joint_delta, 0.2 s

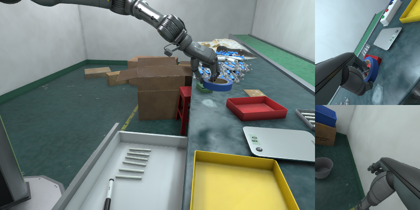R joints 36 15 100 12 -98 12, 728 -265 913, 0 0 -100, 100 0 0, 114, tips 18 -13 147, 25 124 148, 5 125 149, -15 125 145, -33 123 122. L joints -20 84 95 35 -51 50, 431 853 893, -10 34 -93, -84 -53 -10, 11, tips 18 -41 148, 28 -70 149, 8 -70 149, -12 -51 67, -26 -50 60. Torso joints 722. Camera 969 246 1143, -75 51 -41, 57 82 -1

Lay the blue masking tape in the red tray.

L612460336590554280489t501481493i498508496m499511495r500500500l500500500
